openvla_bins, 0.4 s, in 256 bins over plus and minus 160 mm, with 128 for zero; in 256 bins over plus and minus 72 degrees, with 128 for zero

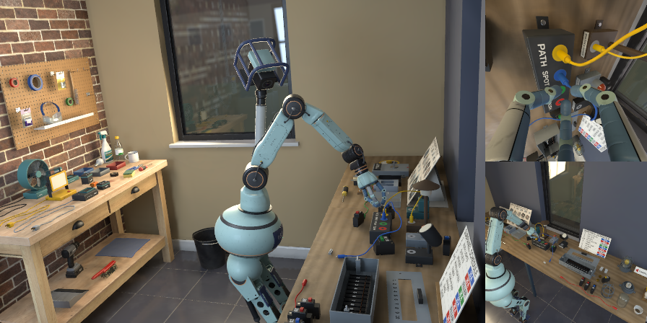R 612 187 2066, 43 89 -16, 48 -38 -79, 17, tips 0 -17 147, 14 8 147, -15 8 146. Base. Camera 908, -10 -96 -26

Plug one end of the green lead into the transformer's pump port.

110 92 134 128 128 128 30 128 128 128 128 128 128 128 128 128 128 128 128
